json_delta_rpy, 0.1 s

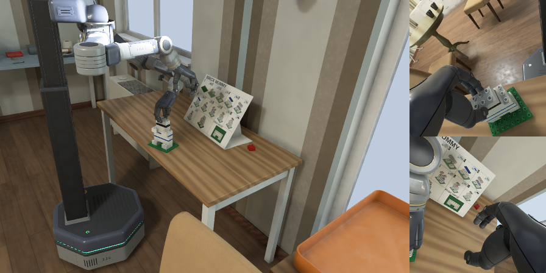R 403 -341 324, 0 0 -100, 99 10 0, 53, tips 15 13 124, 24 81 125, 6 81 125, -10 40 66, -21 39 60. L 341 -214 149, 0 1 -100, 84 54 0, 26, tips 15 -27 124, 23 -68 125, 7 -68 125, -10 -42 56, -22 -41 51. Base. Camera -34 -1512 765, 38 80 -46, 92 -40 6

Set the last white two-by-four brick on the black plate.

{"left": {"position": {"x": -0.2, "y": -0.5, "z": -1.1}, "grip": 0.12}}
